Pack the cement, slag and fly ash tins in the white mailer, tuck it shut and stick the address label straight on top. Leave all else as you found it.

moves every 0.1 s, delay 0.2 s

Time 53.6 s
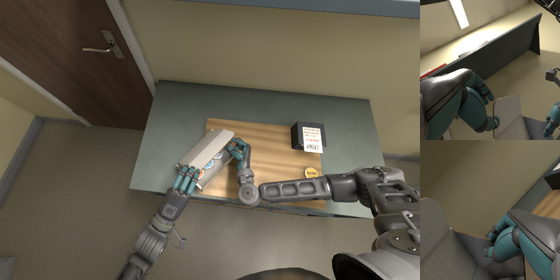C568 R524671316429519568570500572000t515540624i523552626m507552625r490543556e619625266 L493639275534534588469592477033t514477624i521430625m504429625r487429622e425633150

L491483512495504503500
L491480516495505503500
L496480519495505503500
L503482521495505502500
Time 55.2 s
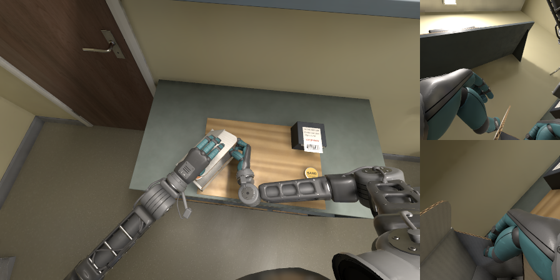C568 R524671316429519568570500572000t515540624i523551626m507552625r490543556e619625265 L511636293556552564461585464041t515479623i521424625m504423625r487424622e413634188

L497515503t499509501
L498508503t499510501
L499504501t497511501
L499503501500500500500t497511501
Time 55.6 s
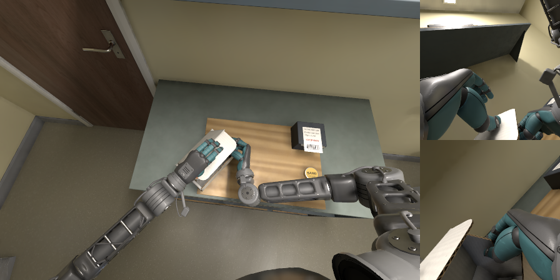C568 R524671316429519568570500572000t514540624i523551626m506552625r490543556e619625266 L511644294560553561461585465039t517478624i521424625m504423625r487424622e410631192

Lt497512501
L499502500
Lt497511500
hold
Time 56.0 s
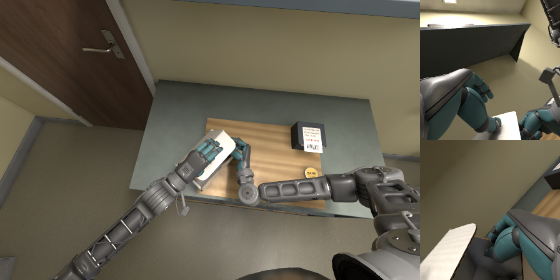C568 R524671316429519568570500572000t514540624i523551626m506552625r490543556e619625266 L511644294560553560461585465042t516481625i521424625m504423625r487424622e410631192

Rt504524489i497487494m499488493 Lt497510500
Rt501507498i499496499m500496498 L499503500498498499500
R501500499t500499500i500501500m501501500 L499503500495496497500
R502500498t500497500i500504500m501503500 L499502499494495495500t497509500
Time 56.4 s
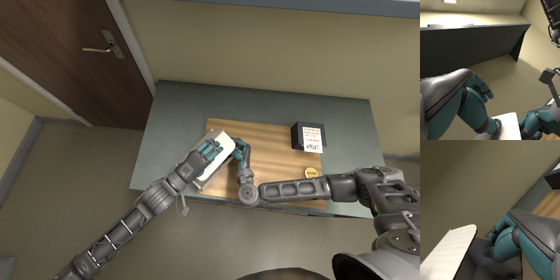C568 R524671316429519568569500572000t514540624i523551626m504552626r490543556e619625266 L511644294560553560461585464044t516483625i521424625m504423625r487424622e410631192

Rt501496500i500507500m500506500 L498502499493494494500t497509500
Rt501485499i501517498m500516499r500498505 L498502499492493494500
R502500498t502485499i501519498r500497506 L498502499492493494500
R506499495t501491500i501512499m500509500r500497507 L498502499492493493500t498507500
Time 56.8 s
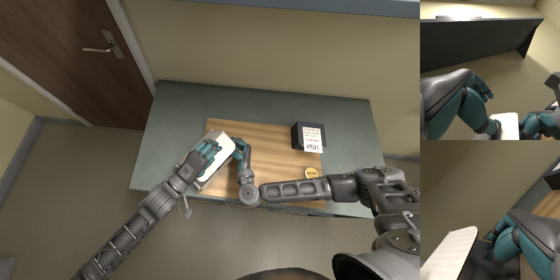C568 R524671316429519568569501572006t514535624i522555627m506557626r490543556e619625265 L510644293560554560471584454045t514484625i521424625m504423625r487424622e415635187

R510498491500500499500t500499501r500499505 L497501499492493493500
R516496485t500502501i500499501r500500504e512490498 L498501498492493493500t499506500
R522495482500500497500e516487497 L497503499491492493500t499505500
R528497484501501491500m501500500e519485496 L493510502488488490500
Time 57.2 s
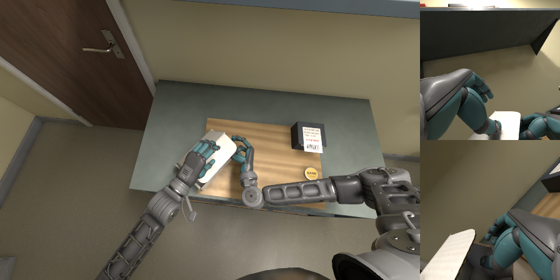C568 R528670313429520568569500572031t515524624i524570625m506569625r490540564e622624265 L510644293559554559485580442046t514485625i521424625m504423625r487424622e425641178

R531501487501501486500e518484496 L489516504484485488500t498504499
R531502490501501484500 L488518505482485488500e569505470
R529503494501501484500 L488517505482486489500t495503500
R529504496502502484500 L489517505483487490500t494502500
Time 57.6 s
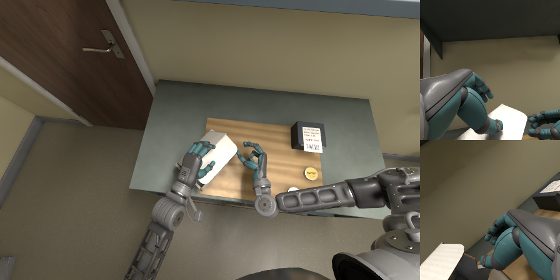C568 R540670307434529569569489571029t515525625i523569626m507569625r490540566e629618263 L507648294558557558508567426047t518485624i521424625m504423625r487424622e443645166

R529504495503502483500 L491516504485489493500t493500500
R529504496503502483500 L496517500490493497500t493498500
R529505497502501484500 L502517496495496501500t492497500
R530506497502501484500 L505519494500498504500t493496500
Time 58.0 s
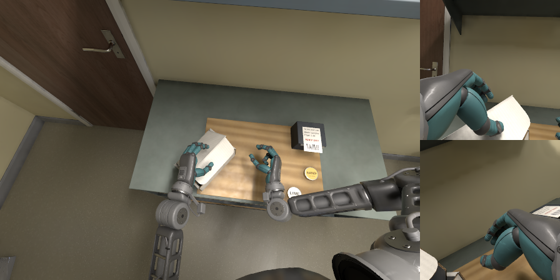C568 R553672304445542572566470569029t515525625i523569626m507569625r490540566e635611262 L503654296558561554529546416049t517488624i521424625m504423625r487424622e470644160

R531506497503502483500 L506520493503499506500t493496499
R530505497503502483500 L506522491506499509500t493496499
R529505497503501484500 L507521490509500511500t494497499
R531506498503501484500 L507518489508500511500
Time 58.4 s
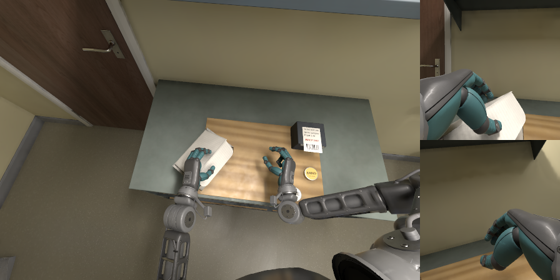C568 R567674303458552575557451566029t515525625i523569626m507569625r490540566e639606261 L506662293553564556529548417045t514484624i521424625m504423625r487424622e474642157

R531506498503502484500 L504514489506500508500t497499500
R531506498503502484500 L502507488503501504500m500502500
R531506497503502484500 L501502487t498500500
R531506497503502483500e503493501 L501500488499500501500t499501500
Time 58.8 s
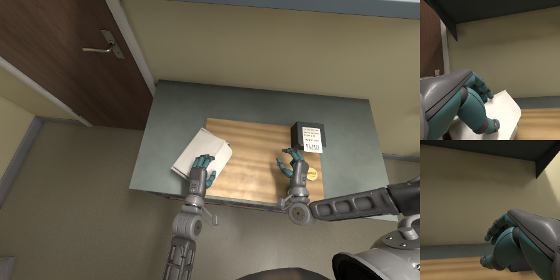C568 R582677303473557578545436562029t515525625i523569626m507569625r490540566e642602260 L509668289545564562522560423043t513481624i521424625m504422625r487423622e472641154

R532506498503501483500 L503502489497500500500
R532505499503501484500 L507507490494501496500
R532506498502502484500 L509512492491501493500t500502500m500502500
R531506498502502484500 L508516494490501493500m500501500
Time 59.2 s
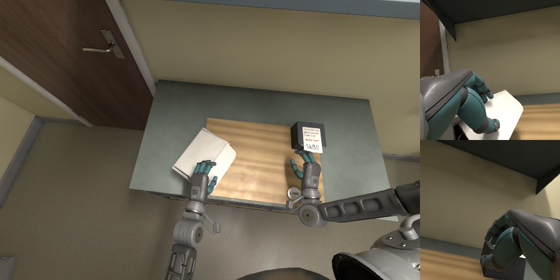C568 R596679302489558581528424558029t515525625i523569626m507569625r490540566e644599259 L510669284545566560522557421043t513481624i521424625m504423625r487423622e472639149

R530505498502502485500 L507516497491501494500t502501500m500499500r501502499
R525504498502502487500 L505514498493501495500t502500500m500499500r501504499
R519503499501501490500 L505516498493501496500t502500500
R511502499500500494500 L505516499r499509501
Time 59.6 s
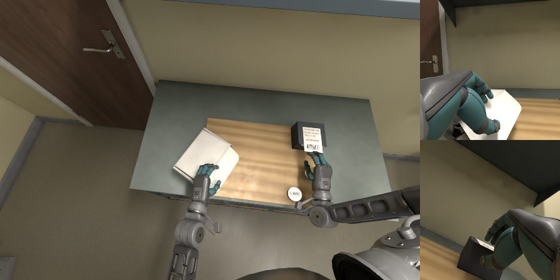C568 R610681301504556583512417555029t515525625i523569626m507569625r490540566e645597258 L513673282552567553526546415044t513483624i521424625m505424625r489418621e474639149

L505515499495502498500
Lm498500501r497511501
Lr497513501
Lr497514501
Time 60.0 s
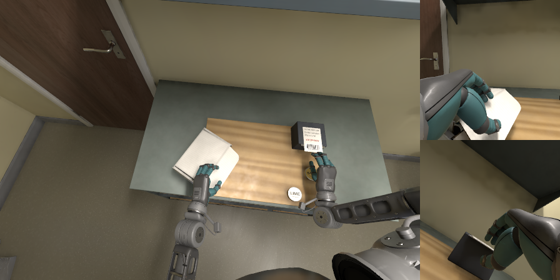C568 R614682301509555583505416555029t515525625i523569626m507569625r490540566e645597258 L513673282553567552527545415044t515483624i521424625m506423625r490416620e475639149

Lm497500501r497516501
R502499501 Lr497517501
Lr497518500
Lr497519500
R501499499 Lm497498500r497520499
hold
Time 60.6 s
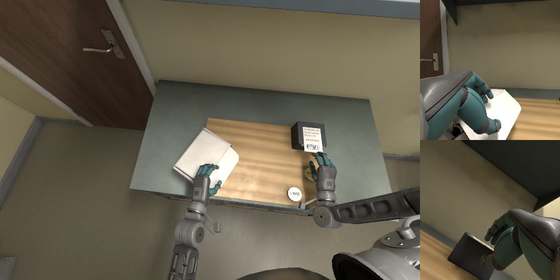C568 R614682301509555583506416555029t515525625i523569626m507569625r490540566e645597258 L513673282553567553527546415043t515483624i521424625m504425626r489417621e475639149

Lt500499500i500501500m498500500r497515500
R495498501500499502500 L505513497t500496500i500505500m500504500r499504500
R486497504499498504500 L505507497495502498500m501504500r499501500
R477495507498496506500 L506496497497501499500t500496500i500505500m501501500r499501500
R471494509498495508500 L507484495500501501500t500496500r499500500
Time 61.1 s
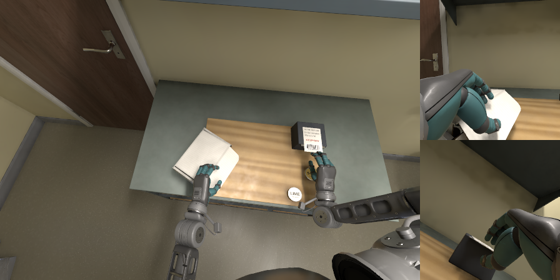C568 R612681302507555583507417555029t515525625i523569626m507569625r490540566e645597258 L513673282553567552527545415040t515481624i521426625m503425626r488417622e475639149

R468493509498494509500 L508473491506500505500t501494499i499504499m500503499r500501500
R464493510497494510500 L507469487513499510500t501494499r500501500
R464493511497494510500 L508475482517498514500t500494499i500504499m500503499
R465493511497493510500 L508485480518498516500t500495499i500503500m500503500
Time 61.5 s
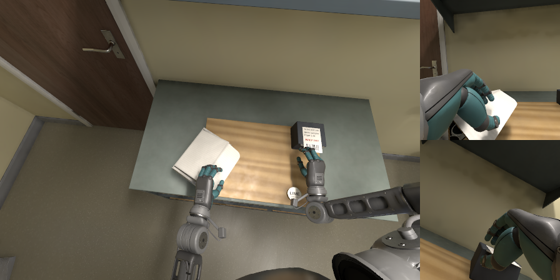C568 R598679305494558581512420558029t515525625i523569626m507569625r490540566e645596259 L515665279548567556524552418030t515475624i521431625m504428625r487418622e478636146

R465493510497493510500 L506495479518499517500t499503501i500498501m500499501r500506500
R464493510497493509500e496502508 L503502479519500519500t500505501m500500501r500511500
R464493511497493509500 L500508479519501520500
R464492511496493510500 L497513480518503520500
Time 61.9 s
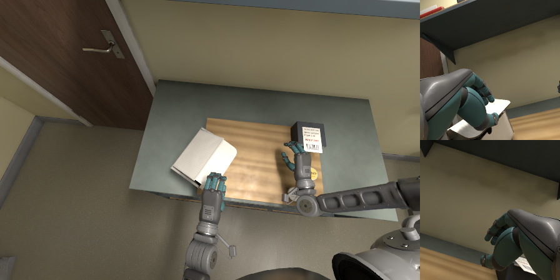C568 R584676309479560578517424563029t515525625i523569626m507569625r490540566e644597261 L517659272533561572512573433024t515471623i521434625m504430625r487420622e478631137

R465492510496494510500 L492517483518504520500i500499500
R464493510496494509500 L488520486518505519500
R464493511496493509500 L485521489519506518500
R464492511496493509500 L482521493519506518500
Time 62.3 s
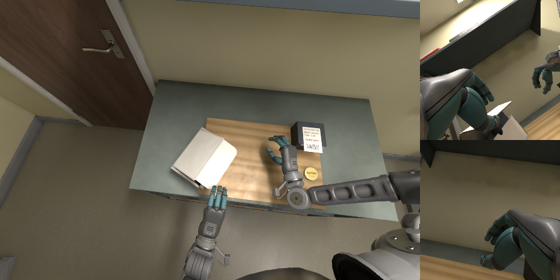C568 R568673313464560572521431569029t515525625i523569626m507569625r490540566e642598264 L516663264519547586485588455030t515476624i521431625m504430625r487429622e468631135

R466492510496493509500 L479521497519506518500
R466492510496493508500 L477520500519507516500
R470493509497494507500 L479517501517506514500
R475494507498496506500 L482514502514505511500
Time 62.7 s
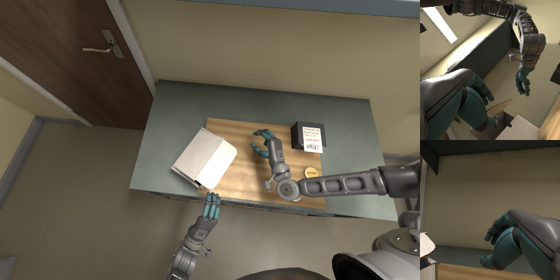C568 R550669318447558562523439576029t515525625i523569626m507569625r490540566e639601266 L507672261517523596454588487031t515476624i521430625m504430625r487429622e456636141

R484497504498497504500 L490509501509503507500
L496504500
L500501500500500501500
hold
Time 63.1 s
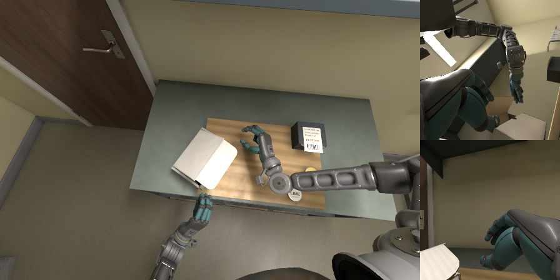C568 R540667320440555557523443579029t515525625i523569626m507569625r490540566e636604268 L501677261521508597442581506031t515476624i521430625m504430625r487429622e449640149

hold
hold
hold
R499501500
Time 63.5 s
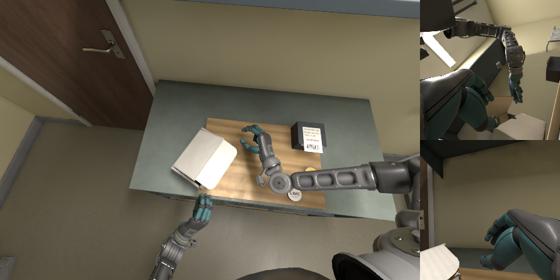C568 R540667320439555557523443579029t515525625i523569626m507569625r490540566e636604269 L501677261521508597441581506031t515476624i521430625m504430625r487429622e449640149

R499501500
hold
hold
L498495500496501495500
L496489501493502489500
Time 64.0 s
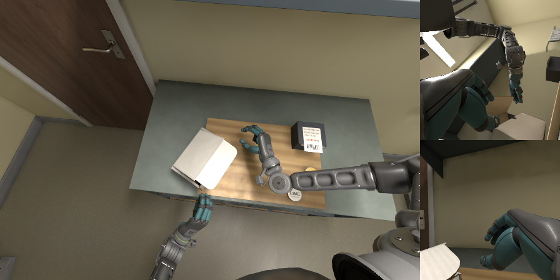C568 R540667320439555557523443579029t515525625i523569626m507569625r490540566e636604269 L501677261521508597441581506031t515476624i521430625m504430625r487429622e449640149

L494483501491502484500
L494480503490502481500
L496481506491502482500
L501485510494501486500
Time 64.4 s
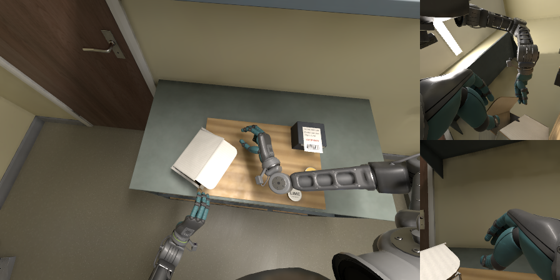C568 R540667320439555557523443579029t515525625i523569626m507569625r490540566e636604269 L500672262526515596457590498031t515476624i521430625m504430625r487429622e447638147

L508491516497500492500
L513496520499500497500
L512499518
L508499513
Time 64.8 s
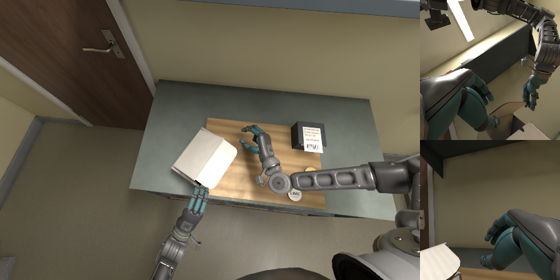C568 R540667320439555557523443579029t515525625i523569626m507569625r490540566e636604269 L501666267530517594474596491031t515476624i521430625m504430625r487429622e448639147

L504500506500500500500
hold
hold
L500500500
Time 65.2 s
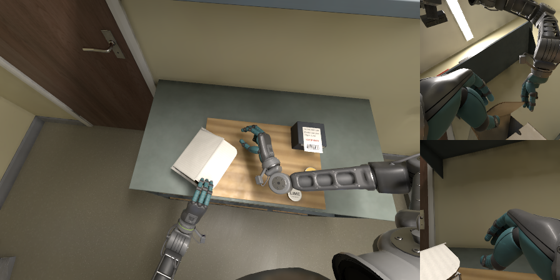C568 R540667320439555557523443579029t515525625i523569626m507569625r490540566e636604269 L504666272530517594474596491031t515476624i521430625m504430625r487429622e450641152

Lt500496500i500505500m500505500r500506500
hold
Li500505500m500505500r500506500
Lt500497500i500505500m500506500r500506500
Lt500497500i500505500m500505500r500506500
Lt500497500i500505500m500506500r500506500
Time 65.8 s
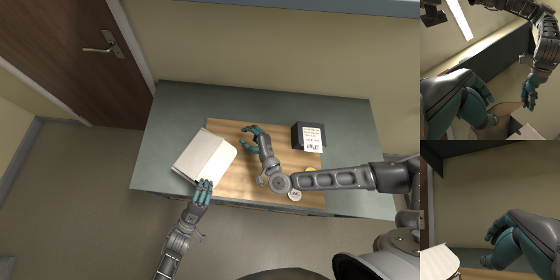C568 R540667320439555557523443579029t515525625i523569626m507569625r490540566e636604269 L504666272530517594474596491022t515472624i521435625m504435625r487435622e450641152

Lt500497500i500505500m500506500r500506500
Lt499496500i500505500m500506500r500506500
Li500505500m500506500r500506500
Lt500496500i500505500m500506500
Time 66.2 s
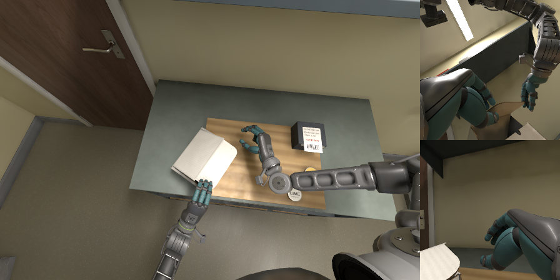C568 R540667320439555557523443579029t515525625i523569626m507569625r490540566e636604269 L504666272530517594474596491014t516470624i521440625m504441626r487442622e450641152

Lt500496501i500506500
Lt500496500
Lt500497499i500502499m500503499r500505500
L500500500t501491497i500505498m501504498
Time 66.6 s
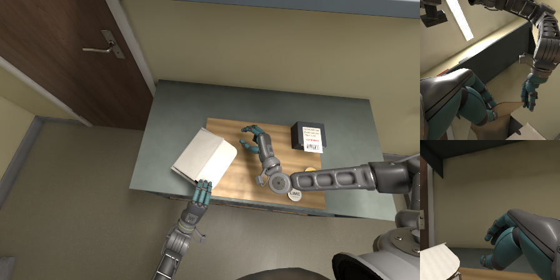C568 R540667320439555557523443579029t515525625i523569626m507569625r490540566e636604269 L504666272530517594474596491003t515465625i521447626m504448626r487448622e450641152

Lt502485494i499508496m501506496
Lt502483493i499509496m501506496r501504498
Lt502482494i499509496m500507497
Lr501504498
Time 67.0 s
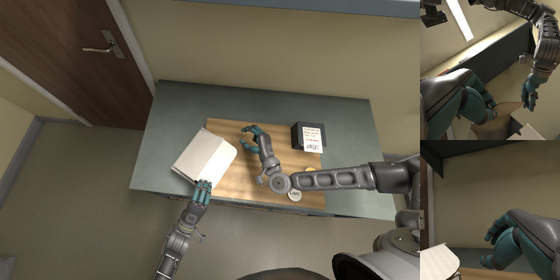C568 R540667320439555557523443579029t515525625i523569626m507569625r490540566e636604269 L504666272530517594474596491000t515464624i521449625m504449626r487451623e450641152

hold
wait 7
L499499500499500499500
L497494501497500496500
L494488503495500492500
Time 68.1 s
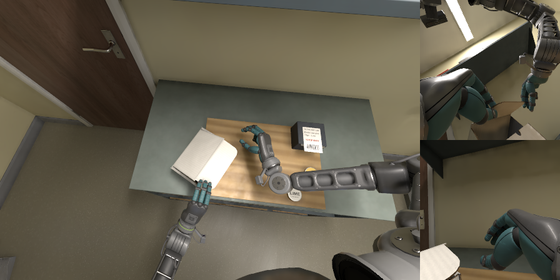C568 R540667320439555557523443579029t515525625i523569626m507569625r490540566e636604269 L504666272530517594473596491000t515463624i520449625m504450626r487451622e450641152

L492482505493500489500
L489478506492500487500
L487477507491501486500
L486478508491501486500t501483493i500508497
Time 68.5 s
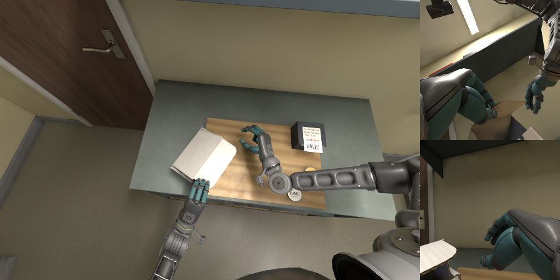C568 R540667320439555557523443579029t515525625i523569626m507569625r490540566e636604269 L502661273532520592483597484000t515463624i520449625m504450626r487452622e449640150

L486479509491500487500
L486481509492500487500
L487484509494500489500
L489488507496499492500
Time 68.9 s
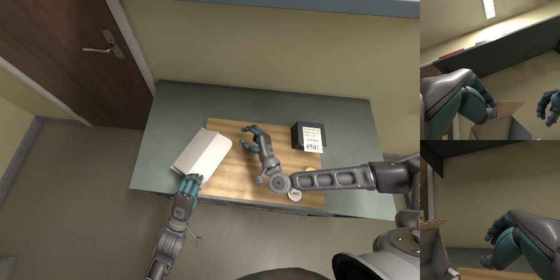C568 R540667320439555557523443579029t515525625i523569626m507569625r490540566e636604269 L497652276538526589503596471000t515463624i521449625m504450626r487453622e447638147

L494493504498499495500
hold
hold
hold
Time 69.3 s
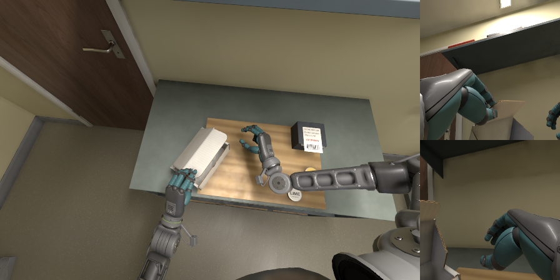C568 R540667320439555557523443579029t515525625i523569626m507569625r490540566e636604269 L492647278541526587515592465000t516463624i521449625m504451626r487454621e446638146

R493500498496501507500
R485501496492503514500
R478501493488504519500e489514503
R474501492486504523500e486516503
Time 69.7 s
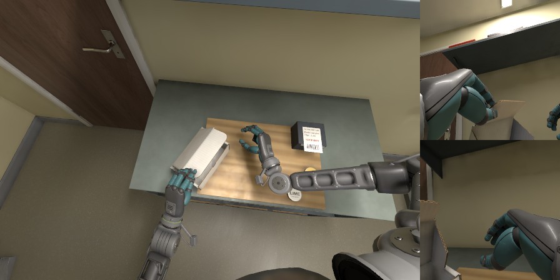C568 R539667320438554556525446580029t515525625i523569626m507569625r490540566e636605269 L492647278541526587516592465000t516463624i521449625m504451626r487454621e446638146

R473501492486504525500 L500500500499500500500
R473503493487505524500
R472506502492503516500 Lt499483493
R473509511496501506500
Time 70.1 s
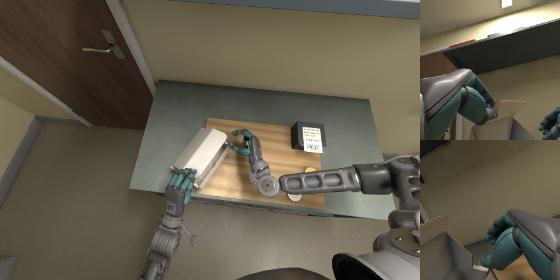C568 R528668317425542551544474586029t515525625i523569626m507569625r490540566e630612269 L492647278541526587516592465000t516463624i521449625m504451626r487454621e446638146

R478508513499500501500
R485506510
R492504505
hold
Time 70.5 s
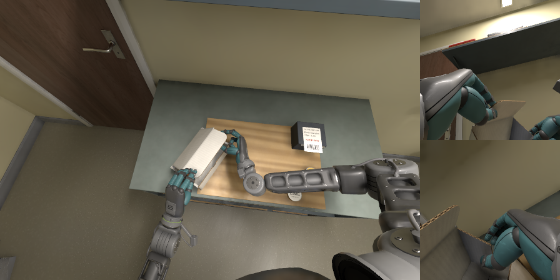C568 R517670319421534550549488586029t515525625i523569626m507569625r490540566e622620270 L492647278541527587516592465000t515463624i521449625m504451626r487454621e446638146

hold
R501500500
Rt500506500i500494500m500495500 Lt500481493i499510496
Lt500480493m501506497
Rt500506500i500494500m500495500
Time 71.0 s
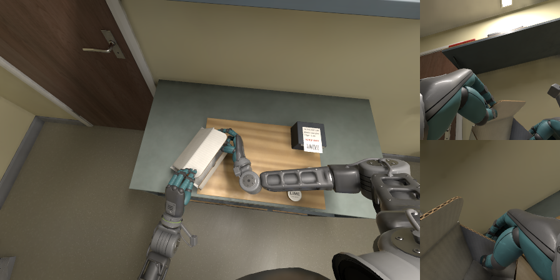C568 R515671321421535550549487586029t515525625i523569626m507569625r490540566e620621270 L492647278541527587516592465000t515463624i521449625m504451626r487454621e446638146

Rt500505500i500494500m500494500 Lt500480492
Rt500505500i500494500m500495500
Rt500505500i500494500m500494500
Rt500506500i500493500m500494500
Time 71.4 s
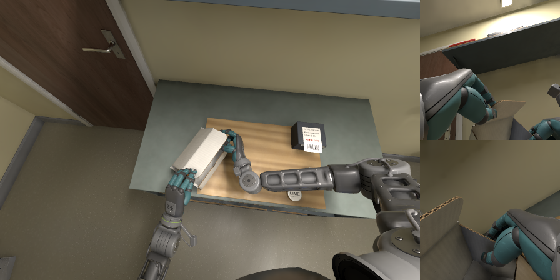C568 R515671321421535550549487586016t515532625i523562626m507563626r490540566e620621270 L492647278541527587516592465000t515463624i521449625m504451626r487454621e446638146

Rt500506500i500493500m500494500
Rt500506499m500494499
Rt500502499m500499499
Rt500509496i498493497m499497498r500500499
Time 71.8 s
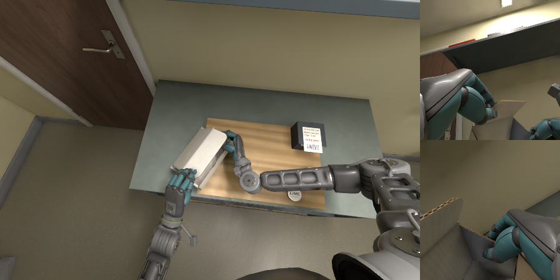C568 R515671321421535550549487586002t515538625i524555627m507555626r490540566e620621270 L492647278541527587516592465000t515463624i521449625m504451626r487454621e446638146

Rt501517494i497490496m499494497r500500497
Rt502521492i497488495m499492496
Rr500500497
Rr500500497
